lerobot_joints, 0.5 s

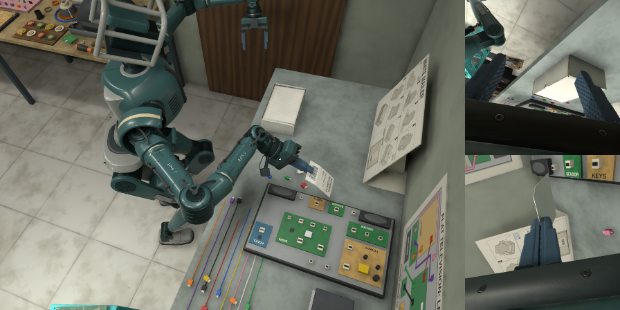R joints 104 64 -110 121 31 -78 3, 547 -347 899, 78 -38 -50, -45 22 -86, 0. L joints 84 67 -77 83 118 -92 -79, 469 336 871, -6 -53 -85, 99 -13 0, 85. Torso joints 245. Base. Camera 305 -946 1876, 0 58 -81, 99 -11 -7
{"right_j1.pos": 104.2, "right_j2.pos": 64.3, "right_j3.pos": -109.7, "right_j4.pos": 120.5, "right_j5.pos": 30.8, "right_j6.pos": -77.5, "right_j7.pos": 3.3, "right_grip.pos": 0, "left_j1.pos": 84.3, "left_j2.pos": 66.6, "left_j3.pos": -77.1, "left_j4.pos": 82.6, "left_j5.pos": 118.5, "left_j6.pos": -91.7, "left_j7.pos": -79.3, "left_grip.pos": 77, "t1.pos": 244.8, "forward.pos": 0.0, "left.pos": 0.0, "turn_left.pos": 0.0}

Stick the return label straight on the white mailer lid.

{"right_j1.pos": 102.5, "right_j2.pos": 41.5, "right_j3.pos": -107.1, "right_j4.pos": 118.6, "right_j5.pos": 36.1, "right_j6.pos": -93.1, "right_j7.pos": 15.4, "right_grip.pos": 0, "left_j1.pos": 84.4, "left_j2.pos": 66.6, "left_j3.pos": -77.0, "left_j4.pos": 82.5, "left_j5.pos": 118.5, "left_j6.pos": -91.8, "left_j7.pos": -79.2, "left_grip.pos": 77, "t1.pos": 243.6, "forward.pos": 0.0, "left.pos": 0.0, "turn_left.pos": 0.0}
